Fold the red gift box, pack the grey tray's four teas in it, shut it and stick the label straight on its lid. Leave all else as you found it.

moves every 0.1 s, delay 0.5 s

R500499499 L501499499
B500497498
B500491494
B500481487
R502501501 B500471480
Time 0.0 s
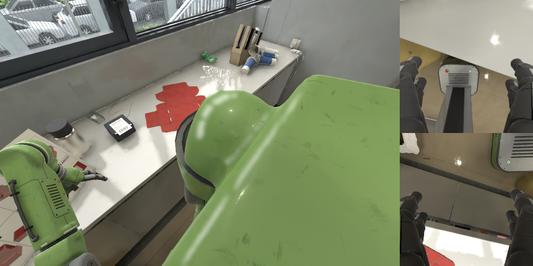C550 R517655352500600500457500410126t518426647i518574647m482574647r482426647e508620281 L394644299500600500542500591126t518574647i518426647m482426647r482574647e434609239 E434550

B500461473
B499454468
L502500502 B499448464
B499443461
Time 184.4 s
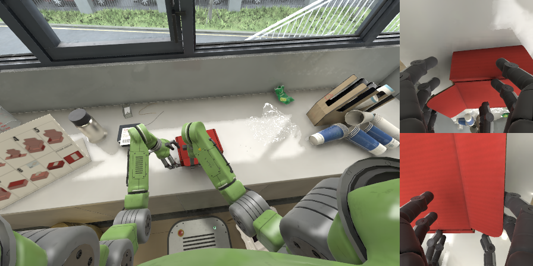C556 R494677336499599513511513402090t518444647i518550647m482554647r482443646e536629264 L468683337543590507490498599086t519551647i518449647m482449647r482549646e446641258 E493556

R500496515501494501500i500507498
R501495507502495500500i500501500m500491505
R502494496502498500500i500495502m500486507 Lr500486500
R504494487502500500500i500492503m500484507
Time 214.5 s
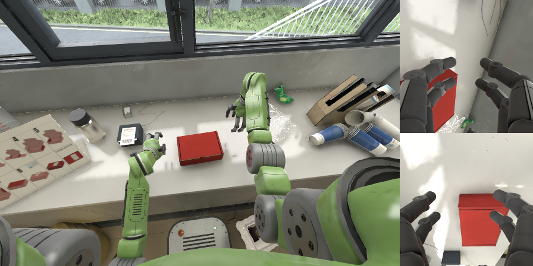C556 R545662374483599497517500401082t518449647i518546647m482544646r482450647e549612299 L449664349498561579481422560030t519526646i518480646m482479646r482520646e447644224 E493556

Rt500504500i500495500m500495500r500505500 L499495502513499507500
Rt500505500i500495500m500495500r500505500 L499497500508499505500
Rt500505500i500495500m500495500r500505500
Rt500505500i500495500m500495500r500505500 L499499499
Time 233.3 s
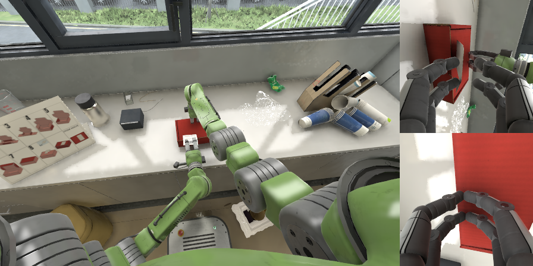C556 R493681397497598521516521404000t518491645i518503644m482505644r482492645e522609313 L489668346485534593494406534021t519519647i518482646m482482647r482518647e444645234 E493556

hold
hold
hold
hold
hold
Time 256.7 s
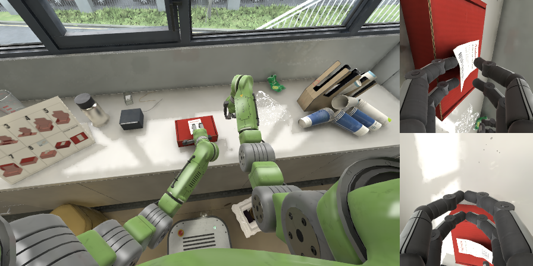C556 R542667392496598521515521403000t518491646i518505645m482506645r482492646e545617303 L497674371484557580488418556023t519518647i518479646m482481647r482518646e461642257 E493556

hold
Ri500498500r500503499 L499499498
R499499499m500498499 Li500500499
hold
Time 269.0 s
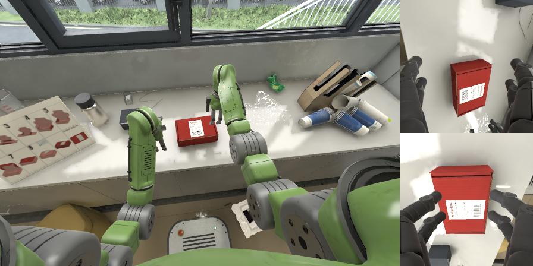C556 R522657382486599500515503401083t518450647i518549647m482549647r482452647e540608305 L452651351494590542486457589126t519574647i518426647m482426647r482574647e450638260 E493556

R512496496m500502500r500498500
hold
hold
R499499499
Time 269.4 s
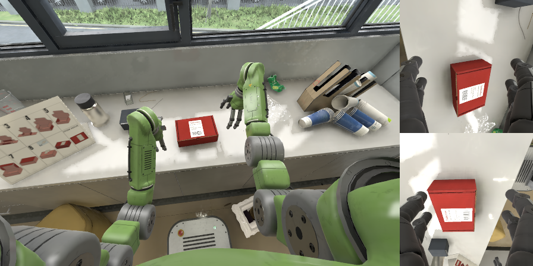C556 R541652377475597498515501401126t518429647i518572647m482572647r482428647e550606303 L452651351494590542486457589126t519574647i518426647m482426647r482574647e450638261 E493556

hold
hold
hold
hold
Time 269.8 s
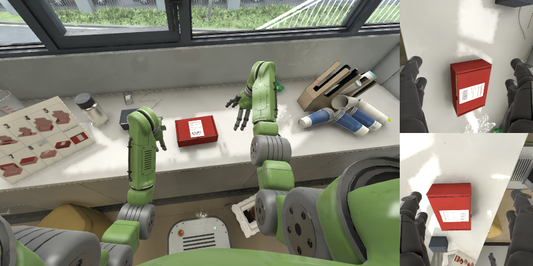C556 R545651376474597497515501401126t518425647i518574647m482574647r482426647e552606302 L452651351494590542486457589126t519574647i518426647m482426647r482574647e450638260 E493556

hold
hold
hold
hold
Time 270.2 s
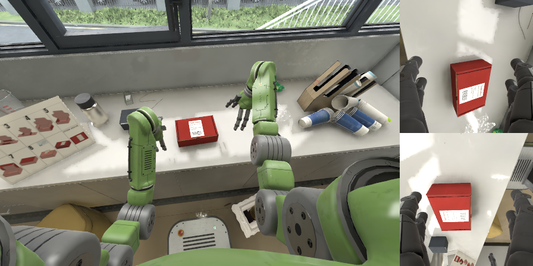C556 R545651376474597497515500401126t518426647i518574647m482574647r482426647e552605303 L452651351494590542486457589126t519574647i518426647m482426647r482574647e450638260 E493556

hold
hold
hold
hold
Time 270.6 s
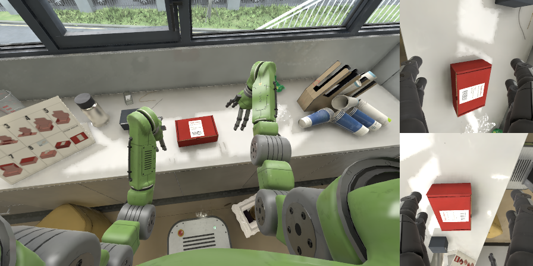C556 R545651376475597497515500401126t518426647i518574647m482574647r482426647e552605302 L452651351494590542486457589126t519574647i518426647m482426647r482574647e450638260 E493556

hold
hold
hold
hold
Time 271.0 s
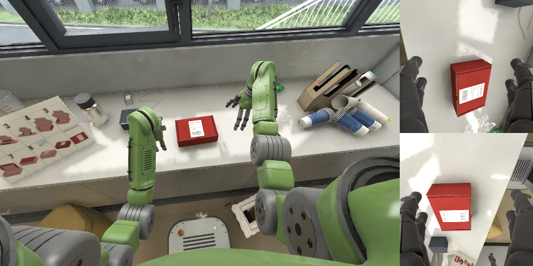C556 R545651376474597497515500401126t518426647i518574647m482574647r482426647e552605302 L452651351494590542486457589126t519574647i518426647m482426647r482574647e450638260 E493556

done
